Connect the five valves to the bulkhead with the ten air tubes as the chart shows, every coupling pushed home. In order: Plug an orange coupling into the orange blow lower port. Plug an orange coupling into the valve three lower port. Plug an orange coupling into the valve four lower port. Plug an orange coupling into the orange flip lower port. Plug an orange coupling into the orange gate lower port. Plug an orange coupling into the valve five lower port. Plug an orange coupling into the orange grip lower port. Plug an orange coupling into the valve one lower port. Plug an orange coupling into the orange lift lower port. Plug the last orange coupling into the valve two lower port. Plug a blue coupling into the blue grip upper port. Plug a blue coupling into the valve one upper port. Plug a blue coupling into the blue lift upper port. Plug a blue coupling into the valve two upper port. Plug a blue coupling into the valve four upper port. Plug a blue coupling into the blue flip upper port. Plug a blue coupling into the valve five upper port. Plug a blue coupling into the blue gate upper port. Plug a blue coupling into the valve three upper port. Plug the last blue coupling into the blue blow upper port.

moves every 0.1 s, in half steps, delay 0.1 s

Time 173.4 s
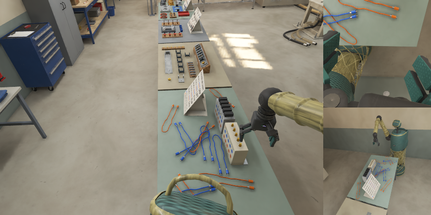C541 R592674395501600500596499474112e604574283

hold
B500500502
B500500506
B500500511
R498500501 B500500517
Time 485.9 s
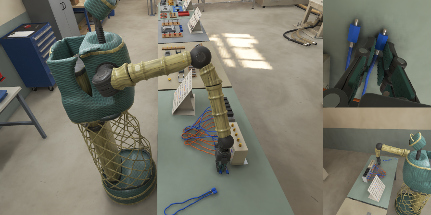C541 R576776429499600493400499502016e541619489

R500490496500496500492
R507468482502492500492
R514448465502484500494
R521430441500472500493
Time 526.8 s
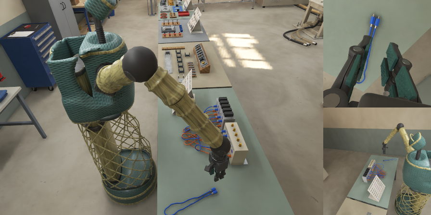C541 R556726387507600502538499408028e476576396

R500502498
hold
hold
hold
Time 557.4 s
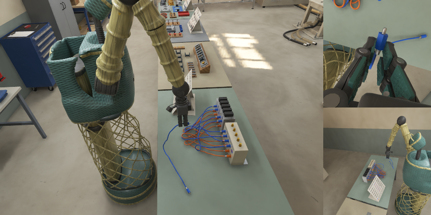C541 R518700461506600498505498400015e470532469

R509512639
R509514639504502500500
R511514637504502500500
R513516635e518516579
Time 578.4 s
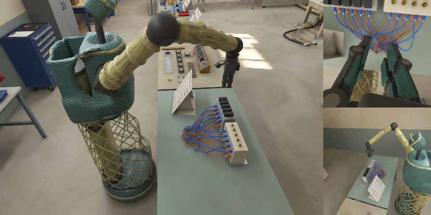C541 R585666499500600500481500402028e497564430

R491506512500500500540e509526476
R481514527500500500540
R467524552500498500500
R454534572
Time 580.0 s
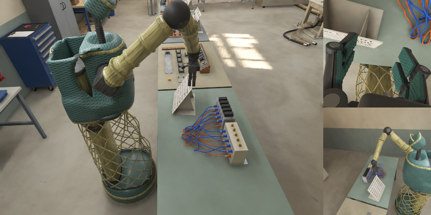C541 R539703564501600500485500401070e512562481

R439560591502498500500e510518613
R441562591502498500500e508524615
R443562591502496500500e504530616
R446566587e509538607
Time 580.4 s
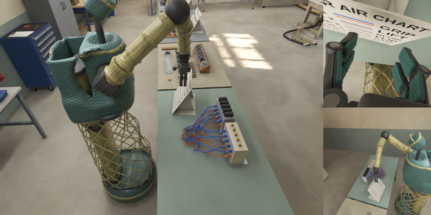C541 R526717584500600500487500401070e513567507

R450572574500498500500e511548595
R457576556e508548588
R466582534502498500500
R469588518
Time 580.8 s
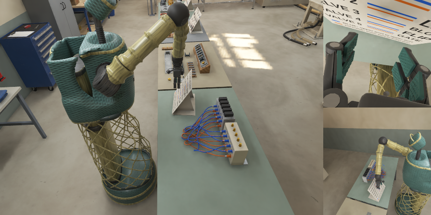C541 R516734596500600500488500401070e515577527

R474592509e511558559
R478586503e535574526
R484580499e544578506
R490568498e540574498
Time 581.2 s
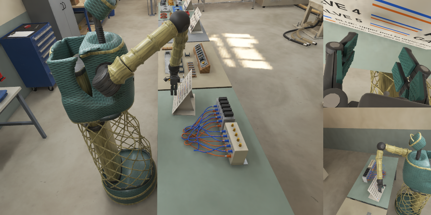C541 R511753597500600500489500401070e521592535

R492552500e537564488
R494536502e531552484
R498522500e521536485
R502514498e515524487
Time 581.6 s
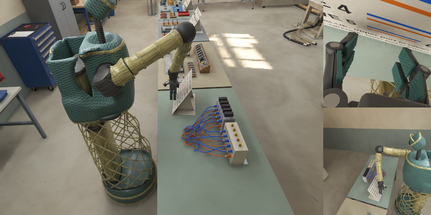C541 R510762597500600501489500401070e527604532

Re508510490
hold
hold
R498500502
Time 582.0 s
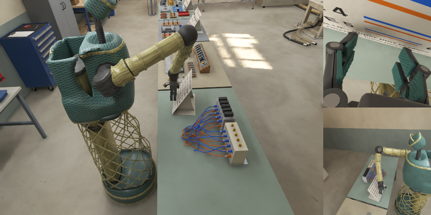C541 R510762597500600501489501401070e528605531

R500500500
R506500498
R512500499
R520500499
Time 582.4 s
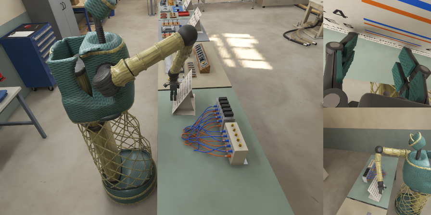C541 R511762597500600501489501401070e529606530

R524500497
R528500495
R528500497e511510481
R528500497e511512481
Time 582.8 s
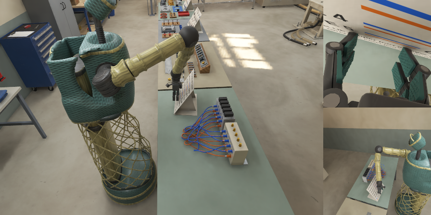C541 R517762597500600501489501401070e531607526

R526500497e509508482
R526500497
R526500497
R526500497
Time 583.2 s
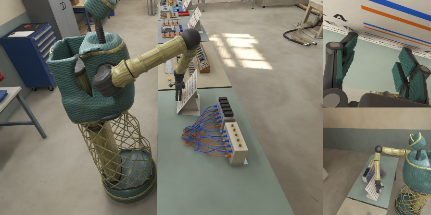C541 R523762596500600501489501401070e533609523

R526500497
R528502497
R528502497e509512484
R526500497e509512482
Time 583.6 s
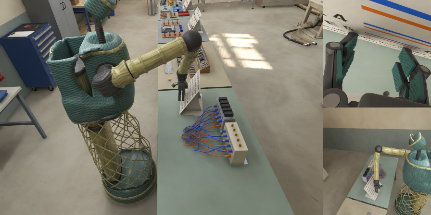C541 R528762596500600501489501401071e534611520

R526500497
R520500499
R512500501
hold
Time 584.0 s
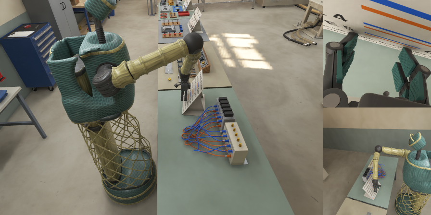C541 R533762595500600501489501401071e535612517

R502502500
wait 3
R500496500
R498488500
R494472502
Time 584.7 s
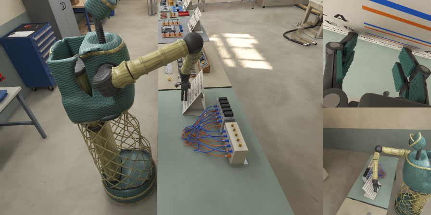C541 R533761595500600501489501401070e535611517

R494454502e495472484
R500432500e493460470
R506414498e490448463
R512396499e486440455
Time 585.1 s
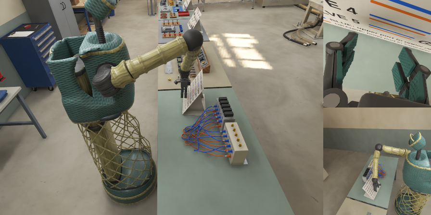C541 R533750595500600501489501401070e533602512

R516386499e485440449
R518382497e483444445
R518382491e481444443
R519386479e479446435
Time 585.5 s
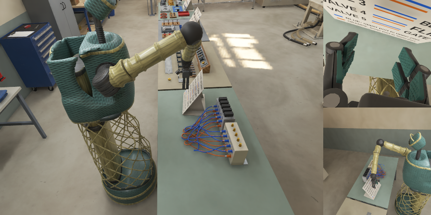C541 R536725595501600501489501401070e529588500

R518394463e478450429
R517402445e476452417
R517406431e473456407
R518410421e471460400
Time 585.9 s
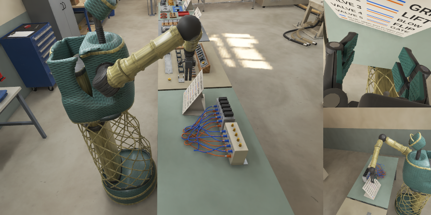C541 R540702585501600501489501401070e523577482

R518416419e469466402
R516424427e468472412
R513438439e472480428
R508456458
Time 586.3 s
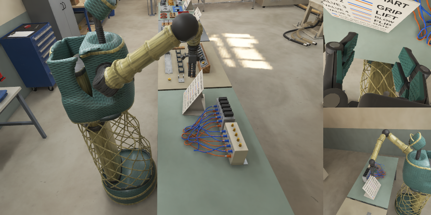C541 R544685569501600501489501401070e517571463

R505472474
R503488488
hold
hold
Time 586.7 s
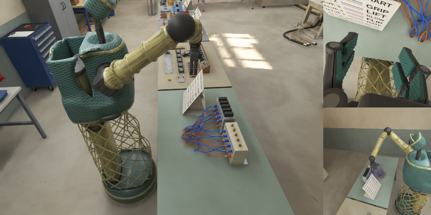C541 R544680564500600501489501401070e514570459

hold
hold
hold
hold
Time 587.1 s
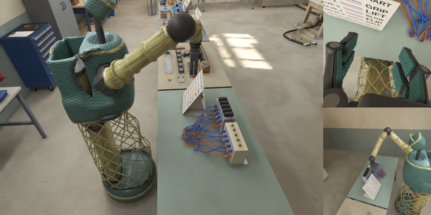C541 R545680564500600500489500401070e514570459

hold
hold
hold
hold
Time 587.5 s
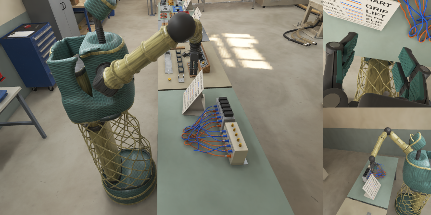C541 R545680564500600500489500401070e514570459

done
